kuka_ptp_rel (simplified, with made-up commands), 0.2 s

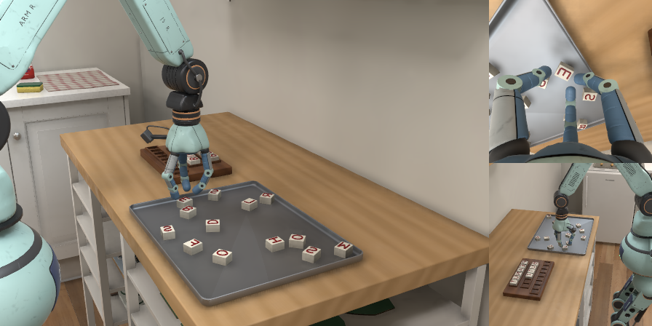R joints -14 27 119 -2 31 -9, 407 101 926, -1 0 -100, 91 41 -1, 32, tips 0 -42 147, 13 7 147, -13 8 147. Torso joints 310. Base. Camera 1 -952 1377, 43 84 -33, 89 -46 -1

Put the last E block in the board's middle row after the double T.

PTP_REL {A1 -0.18, A2 1.05, A3 -0.33, A4 -0.08, A5 -0.69, A6 0.26}
GRIP(32.0)
